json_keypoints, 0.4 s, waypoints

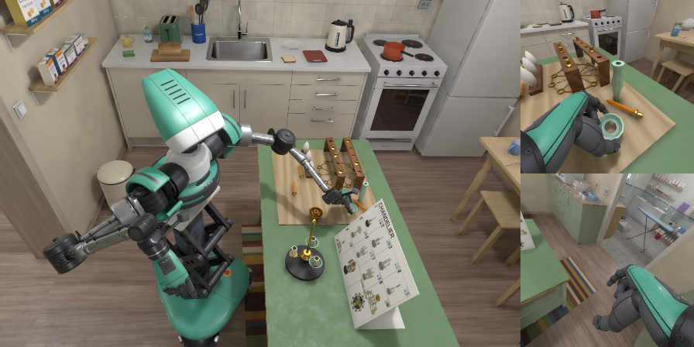R 329 -397 379, 12 22 -97, 87 -49 -1, 42, tips 15 8 124, 15 86 125, 6 44 74, -10 40 66, -21 39 59. L 610 450 54, 52 17 -84, 32 -95 0, 33, tips 15 -13 125, 15 -78 126, 6 -44 73, -10 -41 64, -21 -39 58. Base. Camera 721 -753 1278, -33 66 -68, 87 48 4
{"right": {"points": [315.0, -423.3, 495.1, 301.9, -381.6, 379.1, 355.8, -412.2, 378.6], "thumb": [15.0, 7.7, 124.3], "index": [15.0, 85.7, 125.3], "middle": [6.4, 43.6, 74.5], "ring": [-9.8, 40.1, 65.9], "little": [-21.4, 39.0, 59.4]}, "left": {"points": [547.4, 429.2, 154.6, 618.4, 424.4, 54.4, 601.6, 474.7, 54.1], "thumb": [14.9, -12.8, 124.8], "index": [15.2, -78.4, 125.9], "middle": [6.2, -43.5, 72.8], "ring": [-9.7, -40.8, 64.2], "little": [-21.2, -38.9, 58.1]}, "base": [0.0, 0.0, 0.000]}

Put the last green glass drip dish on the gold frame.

{"right": {"points": [314.6, -423.1, 495.3, 301.5, -381.4, 379.3, 355.6, -412.2, 378.8], "thumb": [15.4, 7.8, 124.8], "middle": [6.5, 43.6, 74.6], "ring": [-9.8, 40.2, 66.1], "little": [-21.2, 39.0, 59.4]}, "left": {"points": [530.8, 416.7, 162.8, 601.3, 409.9, 62.6, 587.0, 459.1, 62.3], "thumb": [15.0, -14.5, 124.7], "index": [15.3, -77.1, 125.9], "middle": [6.2, -43.5, 72.6], "ring": [-9.8, -40.9, 64.7], "little": [-21.2, -38.9, 59.1]}}
